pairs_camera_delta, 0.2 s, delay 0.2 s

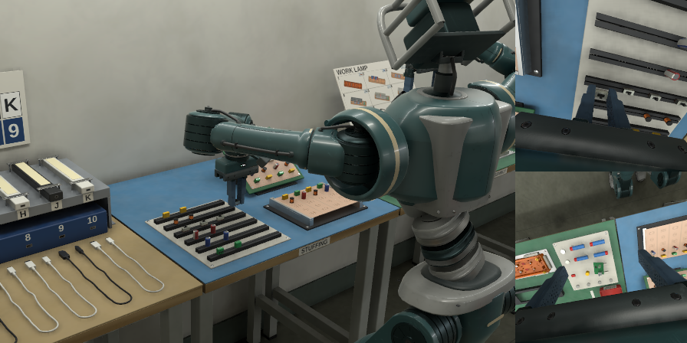R 453 -209 1725, -3 93 37, -77 21 -60, 110. L -57 76 1651, -3 93 36, -77 21 -61, 19. Base. Camera 732, 3 -93 -37

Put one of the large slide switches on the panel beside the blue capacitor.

R: position x=+0 y=+0 z=+0 | L: position x=+66 y=-23 z=+25 rotation rx=-0.1 ry=+0.0 rz=+0.0 grip=-2 | base forward=+0 left=+0 turn_left=+0.0
